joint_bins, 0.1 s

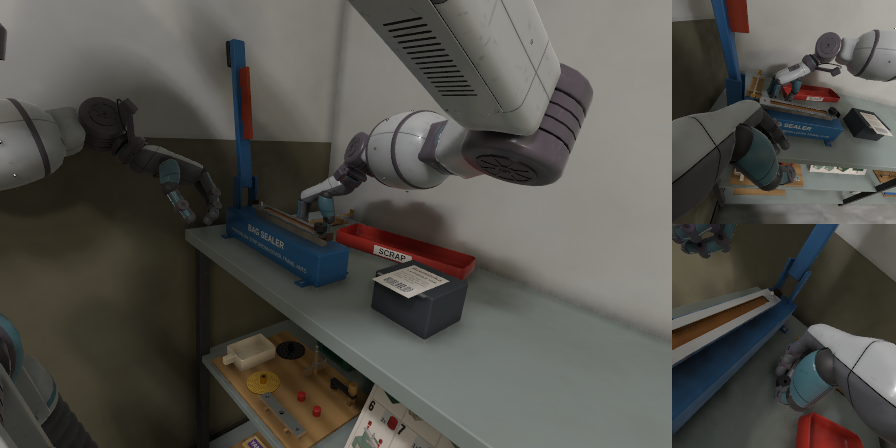R joints 74 10 -91 77 90 -49 -41, 584 244 22, 0 -1 -100, -17 98 -1, 18, tips 21 38 153, 33 76 155, 9 78 154. L joints -32 15 30 140 66 -66 18, 293 273 107, 6 -71 -70, -98 -19 11, 30, tips 21 -33 153, 30 -83 155, 6 -83 155. Torso joints 554. Base. Camera -27 -439 334, 68 68 -29, 72 -68 10

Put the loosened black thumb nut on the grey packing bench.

128 128 128 128 128 128 128 8 128 125 129 128 129 128 129 130 129 128 128 128 128 128 128 128 66 128 128 128 128 128 128 128 128 128 128 128 128 128
